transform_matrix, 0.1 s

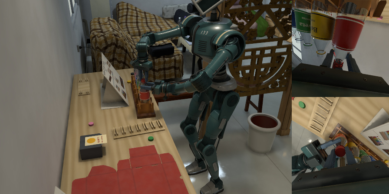R 485 -16 247, 0 0 -100, 63 -78 0, 30. L 486 -16 206, 76 -65 -1, 65 76 0, 39. Base. Camera 952 1461 971, -27 -83 -48, -94 33 -4
right matrix: 0.778 0.629 0.001 0.485 0.629 -0.778 0.000 -0.016 0.000 0.001 -1.000 0.247; gripper: 0.030
left matrix: -0.009 0.649 0.760 0.486 0.003 0.760 -0.649 -0.016 -1.000 -0.004 -0.009 0.206; gripper: 0.039
base: 0.000 0.000 0.000

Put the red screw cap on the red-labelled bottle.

right matrix: 0.982 0.190 0.000 0.485 0.190 -0.982 0.000 -0.016 0.000 0.001 -1.000 0.245; gripper: 0.020
left matrix: -0.008 0.648 0.761 0.486 -0.001 0.761 -0.648 -0.016 -1.000 -0.006 -0.005 0.206; gripper: 0.034
